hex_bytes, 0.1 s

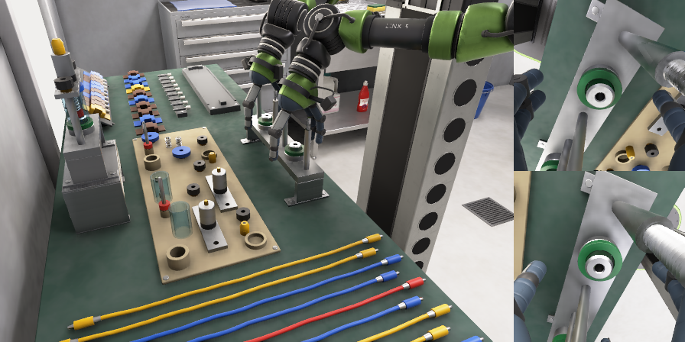R 18 384 874, 0 100 0, 70 0 71, 108, tips 0 -64 146, 12 63 147, -12 61 147. L 77 384 722, -1 100 0, -76 0 -65, 109, tips 0 64 146, 12 -62 147, -12 -62 147. Base. Camera 478, -1 53 85, 100 2 0

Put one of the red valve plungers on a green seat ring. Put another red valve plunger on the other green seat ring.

82375E7A280080084B4938008348048007D08058007C78057E38537467FF7FF8214868007C6805800830805800835805800800800
